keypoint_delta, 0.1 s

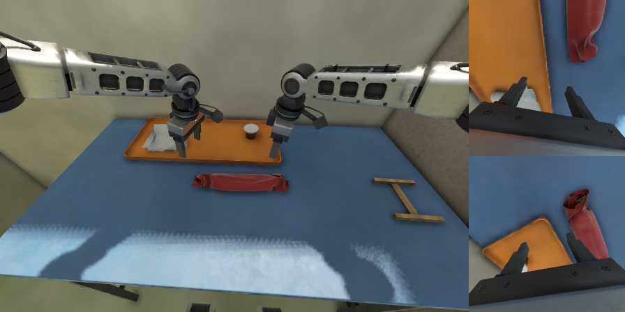R 129 367 415, -6 99 10, -34 8 -94, 76. L -140 371 419, -12 99 9, -39 4 -92, 76. Base. Camera 460, 0 71 70, 100 0 0

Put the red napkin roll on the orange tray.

R500498486505505491528499484 L506499490515500484488504494 B500500500
